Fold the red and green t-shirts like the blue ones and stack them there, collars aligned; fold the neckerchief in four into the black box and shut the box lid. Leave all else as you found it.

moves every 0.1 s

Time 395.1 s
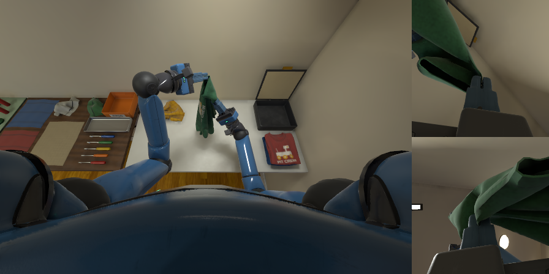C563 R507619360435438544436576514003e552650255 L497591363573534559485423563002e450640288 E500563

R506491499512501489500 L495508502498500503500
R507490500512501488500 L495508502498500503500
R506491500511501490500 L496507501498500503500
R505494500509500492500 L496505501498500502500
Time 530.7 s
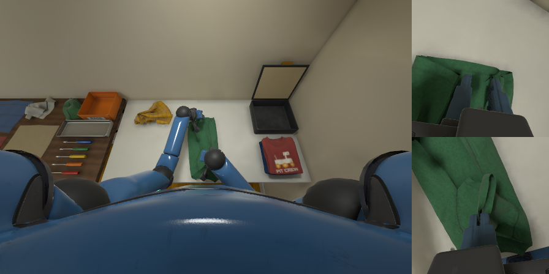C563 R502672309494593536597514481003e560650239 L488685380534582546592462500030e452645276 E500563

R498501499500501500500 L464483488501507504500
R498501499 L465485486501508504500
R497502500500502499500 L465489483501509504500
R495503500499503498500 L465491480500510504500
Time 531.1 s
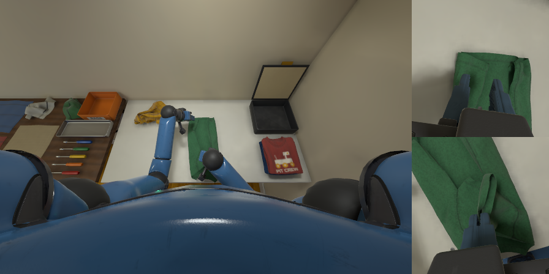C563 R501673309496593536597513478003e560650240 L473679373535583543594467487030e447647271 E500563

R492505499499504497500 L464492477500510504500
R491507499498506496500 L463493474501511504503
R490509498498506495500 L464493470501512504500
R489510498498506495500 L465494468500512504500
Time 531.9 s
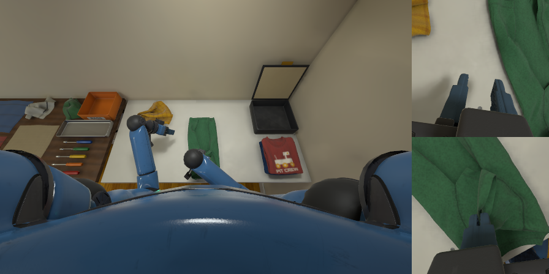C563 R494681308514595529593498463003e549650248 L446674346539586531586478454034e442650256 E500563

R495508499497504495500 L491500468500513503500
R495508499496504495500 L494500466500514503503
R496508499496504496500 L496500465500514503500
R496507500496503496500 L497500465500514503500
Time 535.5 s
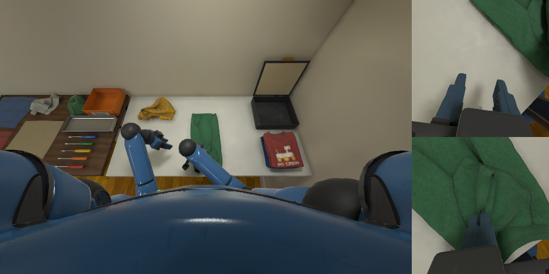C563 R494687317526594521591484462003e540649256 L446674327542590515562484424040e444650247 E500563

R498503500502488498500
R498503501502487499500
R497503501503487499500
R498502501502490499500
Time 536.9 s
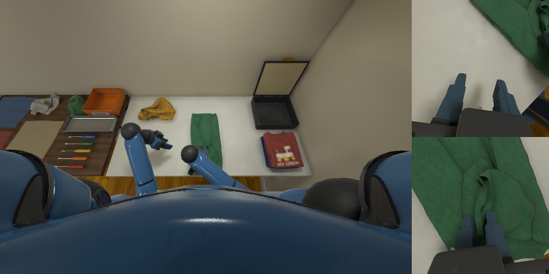C563 R495688317522593531597483483018e545650252 L446674327542590515562484424040e444650247 E500563

hold
R497500501
R493499501
R490498502
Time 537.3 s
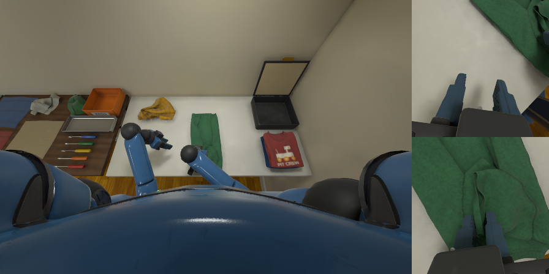C563 R493688317522593531597483483018e544650252 L446674327542590515562484424040e444650247 E500563

R488498502
R489498503
R492497503500500500504
R496492504501499503500
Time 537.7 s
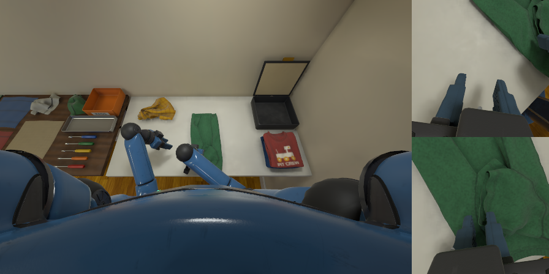C563 R489687318522593531597482484018e540649255 L446674327542590515562484424040e444650247 E500563

R500486504501497506508
R502481505501494508500
R502478505501492509512
R503480504501491508500
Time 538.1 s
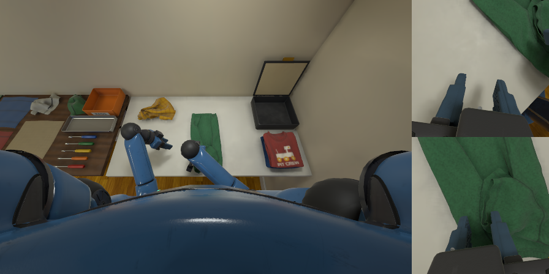C563 R489679320509594533599494491030e543649253 L446674327542590515562484424040e444650247 E500563

R504485502500490506500
R507492501500489503500
R511498500501488500503
R518501498501486498500
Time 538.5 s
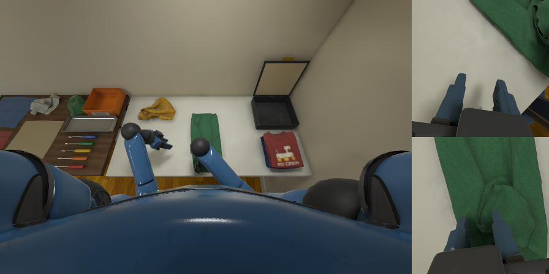C563 R492675321498594534600499508033e548650250 L446674327542590515562484424040e444650247 E500563

R523501497500484497500
R522501497500486498500
R519501497500489498500
R518500498500490498500
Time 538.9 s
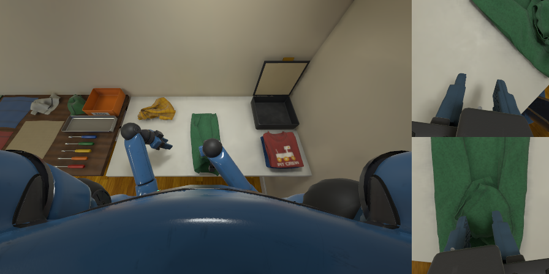C563 R502676320494594534596496529033e554650244 L446674327542590515562484424040e444650247 E500563

R518501498500490498500
R518501497501490498500
R519501497501490498503
R520500497500490498500
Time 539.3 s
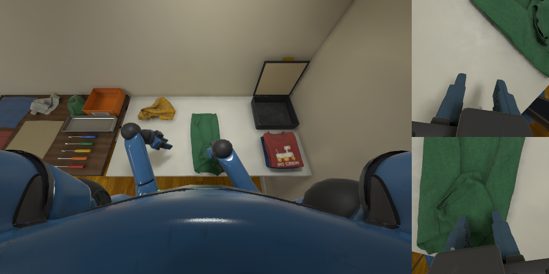C563 R510676319491594533589493544033e558650238 L446674327542590515562484424040e444650247 E500563

R520500497500490498500
R520501497500490498500
R520501498500490498500
R519501498500490498500
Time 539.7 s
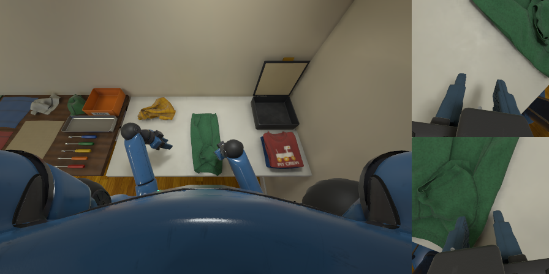C563 R519677317488594531581491558036e559649232 L446674327542590515562484424040e444650247 E500563

R520501497500490497500
R526501496500488497503
R531501496500485497500
R530501496500486497500
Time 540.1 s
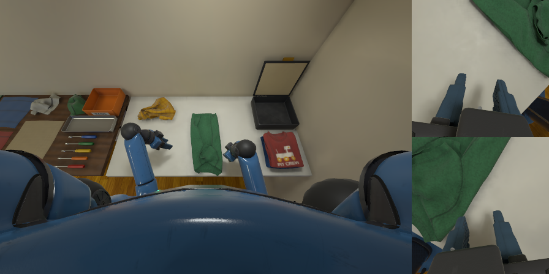C563 R530677316486595529568488572036e558648226 L446674327542590515562484424040e444650247 E500563

R525501497500488497504
R517500498500491498500
R511500498500495498500
R505500499500498499500
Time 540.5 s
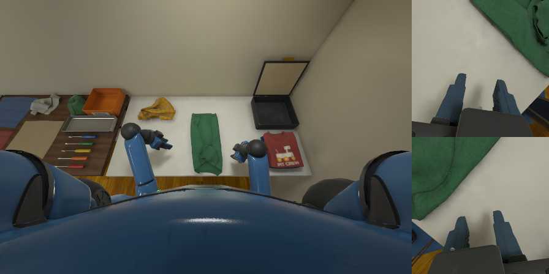C563 R538677315485595527557486581038e554647224 L446674327542590515562484424040e444650247 E500563

hold
R500500500
hold
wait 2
R498500499500499500500 L504500497500502501500
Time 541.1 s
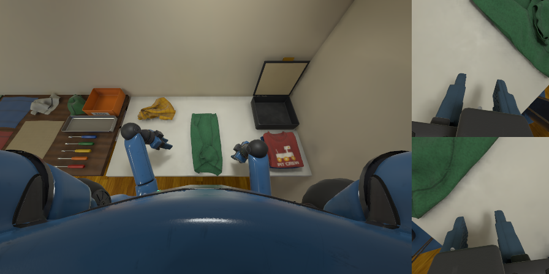C563 R539678315485595526557486581040e554647224 L446674327542590515562484423040e444650247 E500563

R496500497499497501500 L510500492500504502500
R493500494499495501500 L517501487500506504500
R491500491498493501500 L523501482500508506500
R488501489497491502500 L529501478501510506500
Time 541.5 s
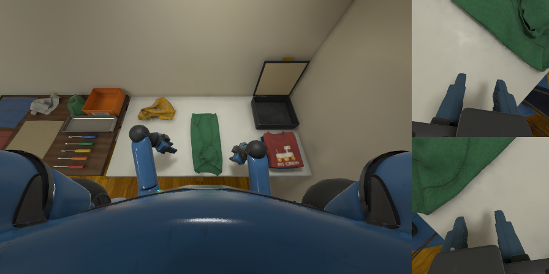C563 R535678312481596523549489586040e555647223 L455674320536592511555488417040e445650242 E500563

R486501489497490503503 L532501477501511506503
R486501488497490502500 L532502477500512506500
R486501488497490502500 L531502477500512506500
R486502490497491502500 L528503480500511504500
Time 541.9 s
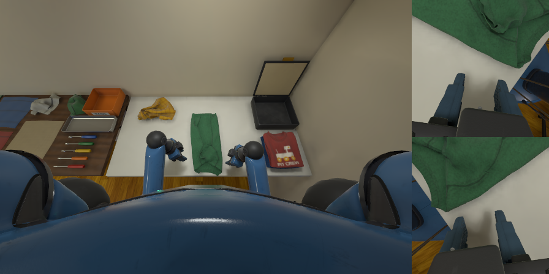C563 R529678307475596515536495593043e556647223 L469675310529596506540494409043e443649234 E500563

R487502491498492502500 L524503484500509502500
R488503492499493502500 L520505487500507501500
R489504493499494501500 L517506490501507499500
R489506493498495501500 L516508491501507499500
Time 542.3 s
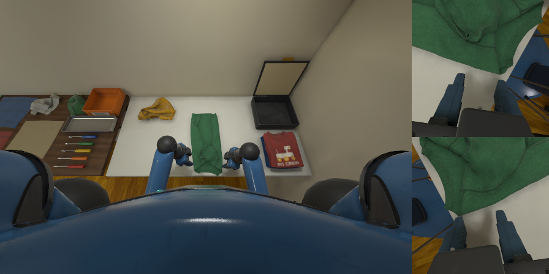C563 R524680303472596510526497597043e558647223 L478678305528596504529495404043e440649231 E500563

R488508493498495501500 L516511491502507499500
R488509493499495501500 L515512492502506499500
R489509493500495501500 L513512493502506499500
R491509494499496501500 L511511494502505498500
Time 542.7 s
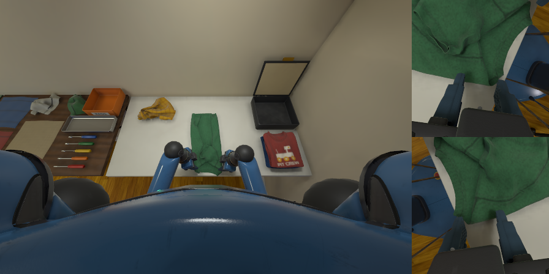C563 R519684300470595507519499598043e560647222 L484683302529595504520498402043e437648228 E500563

R492508495499497501500 L509510495502504498500
R494506497500497501500 L507507496501503499500
R497504498 L505505498501502500500
R498501499
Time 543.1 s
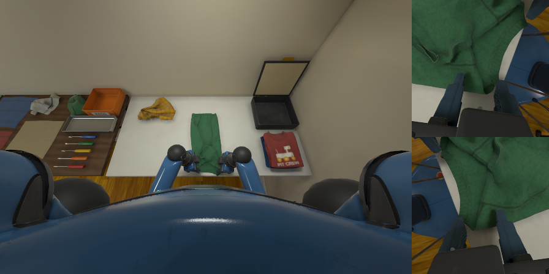C563 R516687299469595505516500599043e561647222 L487686300531595505516500401043e436648227 E500563

hold
R500500500
hold
L500500500
R500502500 L500502500
R499505501 L500505500
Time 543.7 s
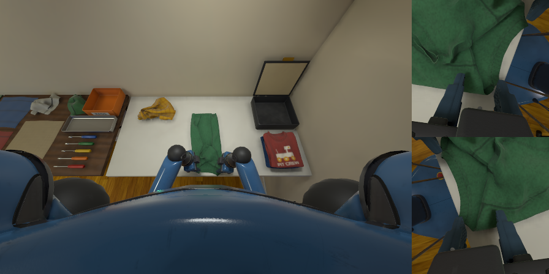C563 R516687299469595505516500599043e561647222 L487687300531595505516500401043e435648227 E500563

R499508501 L500509500
R498510501500500500497 L501511501500500500497
R498511501 L501512501
R498511502 L501511501
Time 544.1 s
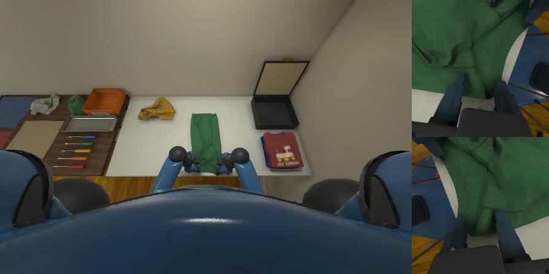C563 R515691299469595505516500599040e561647222 L487691301531595505516500401042e435648227 E500563

R499509502 L500509501
R499506501 L500506501
L500503500
hold
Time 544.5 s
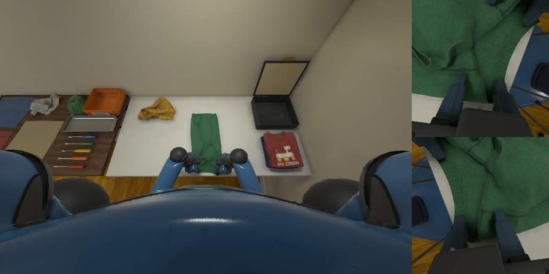C563 R515694300469595505516500599040e561647223 L487694301531595505516500401040e435648226 E500563

hold
R500500500500500500494 L500500500500500500492
hold
hold
hold
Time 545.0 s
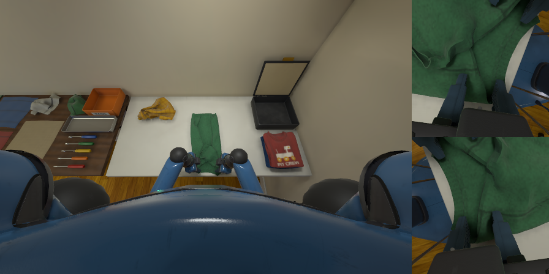C563 R515694300469595505516500599034e561647223 L487694301531595505516500401032e435648226 E500563

hold
hold
R500500500500500500493 L500499500500500500494
R500500501 L500500501
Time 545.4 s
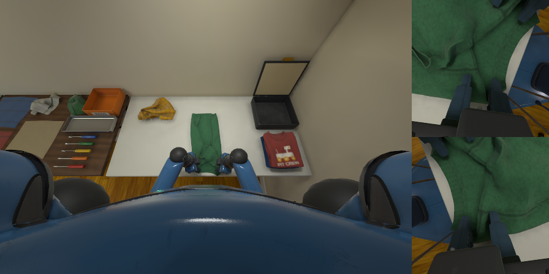C563 R515694300469595505516500599027e561647223 L487694301531595505516500401026e435648226 E500563

hold
hold
R500500500500500500493 L500499500500500500493
R500500501 L500499501
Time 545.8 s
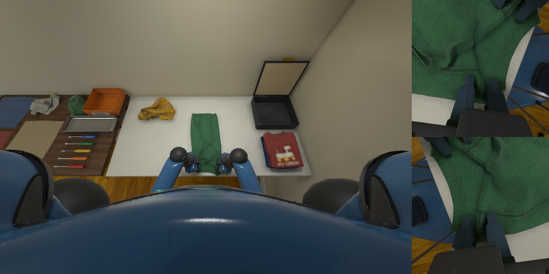C563 R515694300469595505516500599020e561647223 L487694301531595505516500401019e435648227 E500563

R500500501500500500492 L500500501500500500493
R500500501 L500500501
L500500501
R500499501500500500496 L500500501500500500496
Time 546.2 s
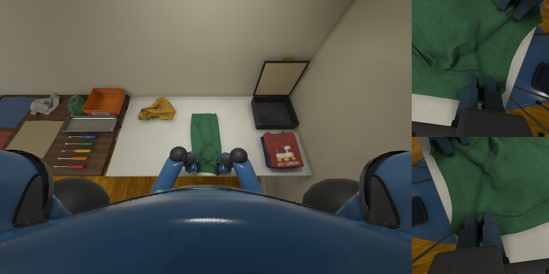C563 R515694301469595505516500599006e561647223 L487694302531595505516500401006e436648227 E500563

hold
R500500501
hold
R500500500500500500495 L500500501500500500495
hold
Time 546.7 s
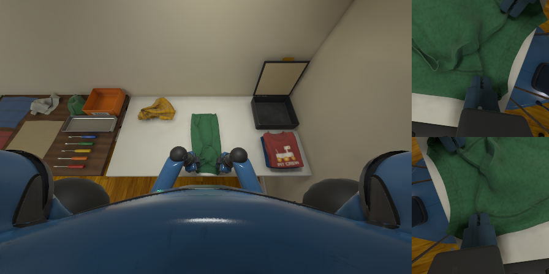C563 R515694301469595505516500599002e561647224 L487694302531595505516500401002e436648227 E500563

hold
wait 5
R500498501 L500498500501500500500
R501494501502500500500 L500494500502500500500
R501490501504500500500 L500490501503500500500
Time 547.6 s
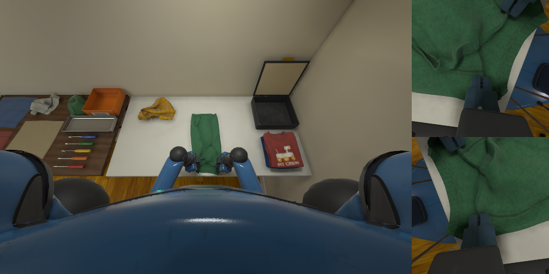C563 R515693301469595506516499599002e561647223 L487693302531595506516501401002e436648227 E500563

R501487501505500500500 L499487501504500500500
R501487501504500500500 L499487501505500500500
R500490501503500500500 L499489501504500500500
R500493501503500500500 L499493501502500500500
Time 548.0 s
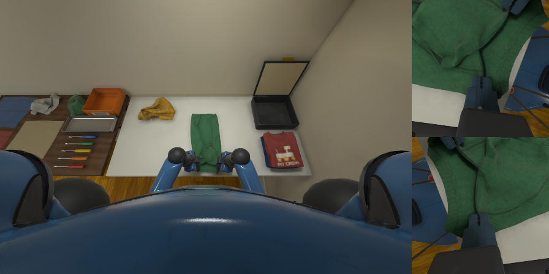C563 R515688302469594512516493598002e562646222 L487688303531594512516507402002e434647225 E500563

L500497501501500500500
hold
L500500500
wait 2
R500499500
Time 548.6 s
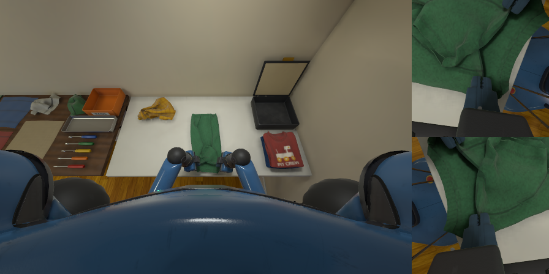C563 R515687302469594513516491598002e562646221 L487687303531594513516508402002e434647225 E500563

R500496502501500500500 L500497502502500500500
R500493504503500500500 L500492504503500500500
R500488507505500499500 L499487506505501500500
R500484510507501499500 L498483509507501500500
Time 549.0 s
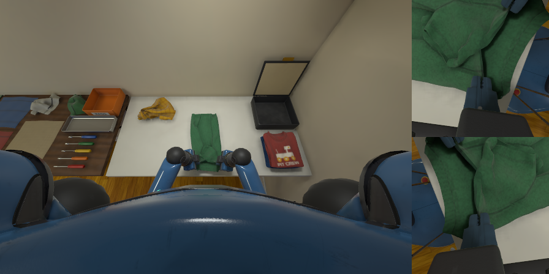C563 R516684304470594517516487598002e562646221 L487684305531594517515513402002e434647225 E500563

R500480513509501500500 L498480512509501500500
R500479514509501500500 L498479514509501500500
R500480515508501500500 L498481514508500500500
R500482516508500500500 L499482515507500500500
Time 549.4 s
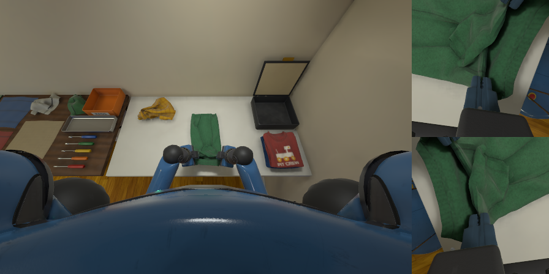C563 R515675311470590531517473595002e562646222 L486675311531590529514526405002e435647225 E500563

R500484517507500500500 L499484516507500500500
R500486517506500500500 L498486516506499500500
R500487518505499500500 L498487517506499500500
R499487520505499500500 L498486519505499500500
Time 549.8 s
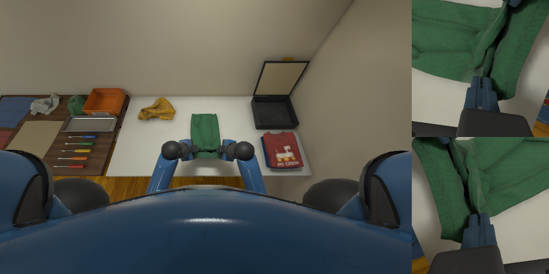C563 R515668319470587538516465592002e560648227 L485668319531587538515535407002e437648228 E500563

R499488521505499500500 L498487520505499500500
R499489522504498500500 L498489521504498500500
R499491522503498500500 L498492521503498500500
R499492522 L498493520502499500500
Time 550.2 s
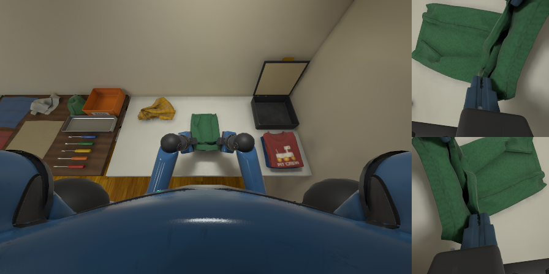C563 R515664328469585542514460591002e556649235 L484664328530585543517539410002e440649235 E500563

R499494521 L498495519501499500500
R499496520501499500500 L498496519
R499497519 L498496519
R499497519 L498496519
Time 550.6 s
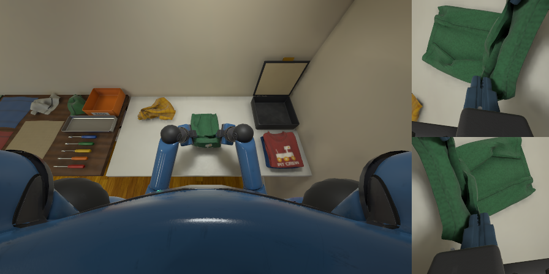C563 R514662336468585542513460591002e553650244 L483662335530585543518540410002e443650243 E500563

R499497519 L498497519500499500500
R499497520 L499498519
R499498520500499500500 L499499519
R499499520 L498499520501499500500
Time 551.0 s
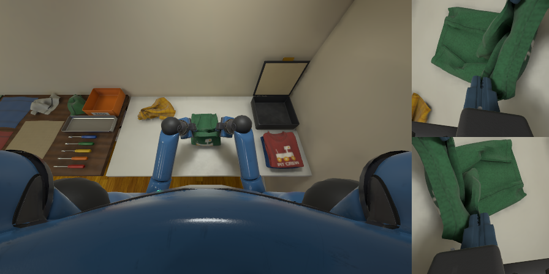C563 R514661346468585542512460591002e551650253 L482661345529585544519539410002e446650251 E500563

R499500521499500500500 L498500520500499500500
R498501521498500500500 L498502520498499500500
R499503522497499499500 L498504521496499500500
R499505522495499499500 L498505522495500500500
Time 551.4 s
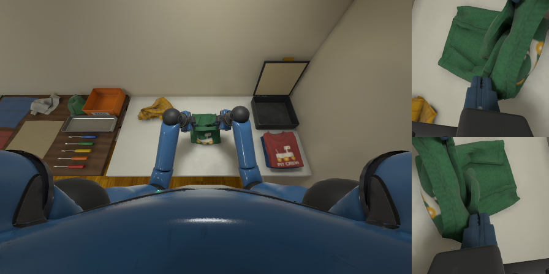C563 R513663356468587538511464593002e548649263 L481663354529587540520536409002e448649260 E500563

R499507522494500500500 L498506522494500500500
R499508522493500500500 L498507521493499500500
R499508520493499500500 L499508520493499500500
R499508519493499500500 L499508518493499500500
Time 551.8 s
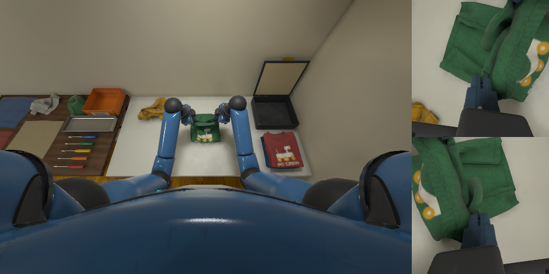C563 R513666365468591528510474596002e546645275 L481666363529591531521526406002e450646272 E500563

R500508518493500499500 L499508517493499499500
R499508517494500499500 L499509517494499499500
R499510517493499499500 L499510516493499500500
R499511516493499500500 L499510515493500500500
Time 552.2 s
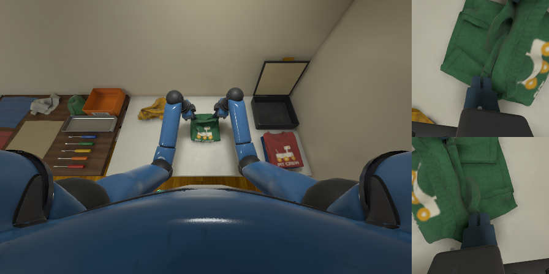C563 R512671373469593517509485598002e545640287 L480671371529593521522515404002e451642283 E500563

R499511515493499500500 L499511514493500499500
R500511514492499499500 L499512513492499499500
R500511513493500499500 L499511512493499500500
R499511511494500500500 L499510511493500500500
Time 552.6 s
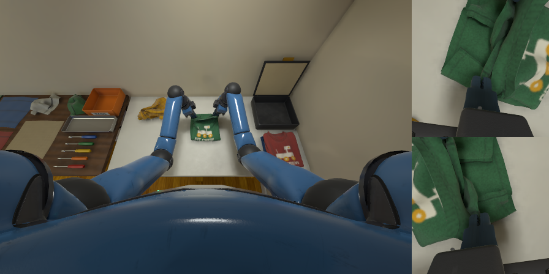C563 R512676379469595506508496600002e544634297 L480676377530595510523504403002e451637292 E500563

R499511510493500500500 L499511510493500500500
R500511509493500499500 L499512509493500500500
R500512509493500499500 L499513509493500499500
R499513509493500499500 L499513508493499499500
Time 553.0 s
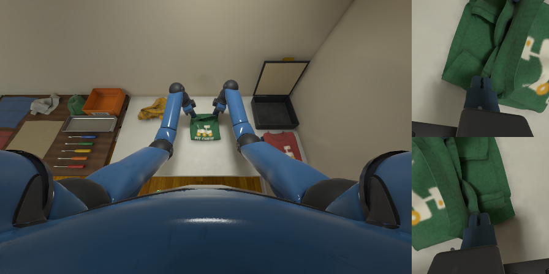C563 R511682383470595496508507599002e542627306 L479682381531595499523492403002e451631301 E500563

R499512508494500500500 L500512507494500500500
R500510506495500500500 L500510506495500500500
R500507503496500500500 L500507504496500500500
R500505502497500499500 L499505502498500500500
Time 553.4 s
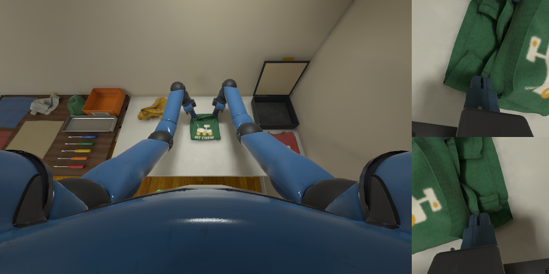C563 R511686386470595488508515599002e541619314 L479686383531595493523485404002e452625308 E500563

L499502501499500500500
hold
L500499499
hold
